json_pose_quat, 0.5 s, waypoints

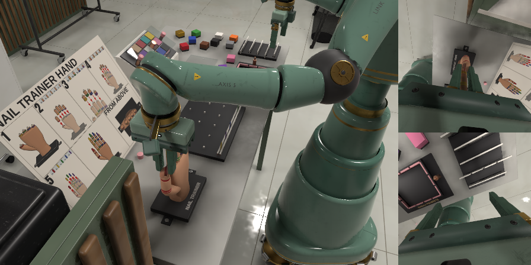R 366 -189 107, 0 0 -100, 0 -100 0, 110. L 329 643 187, 0 0 -100, 99 17 0, 16. Base. Camera 46 1017 693, 36 -65 -67, -87 -49 1
{"right": {"position": [0.366, -0.189, 0.107], "rotation": [0.000, 1.000, 0.000, 0.000], "gripper": 0.110}, "left": {"position": [0.329, 0.643, 0.187], "rotation": [0.000, 0.644, 0.765, -0.001], "gripper": 0.016}, "base": [0.000, 0.000, 0.000]}

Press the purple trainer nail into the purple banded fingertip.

{"left": {"position": [0.330, 0.630, 0.282]}}
